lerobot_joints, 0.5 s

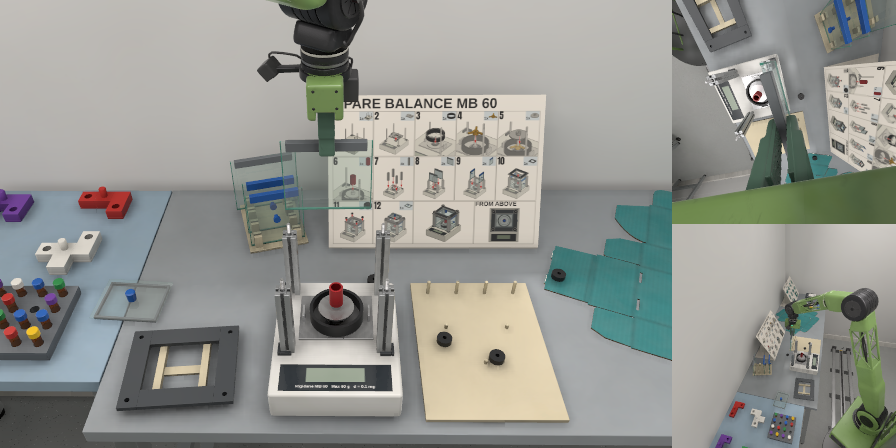R joints 1 20 102 0 58 54, 755 -16 327, 0 0 -100, 83 56 0, 9. Torso joints 577. Base. Camera 141 -451 814, 64 44 -64, 56 -83 -1
{"j1.pos": 1.4, "j2.pos": 19.9, "j3.pos": 101.6, "j4.pos": 0.2, "j5.pos": 58.3, "j6.pos": 54.4, "grip.pos": 9, "t1.pos": 576.8, "forward.pos": 0.0, "left.pos": 0.0, "turn_left.pos": 0.0}

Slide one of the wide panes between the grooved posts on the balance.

{"j1.pos": 3.4, "j2.pos": 19.7, "j3.pos": 104.9, "j4.pos": 0.3, "j5.pos": 55.3, "j6.pos": 53.7, "grip.pos": 0, "t1.pos": 576.8, "forward.pos": -0.1, "left.pos": -0.1, "turn_left.pos": 0.0}
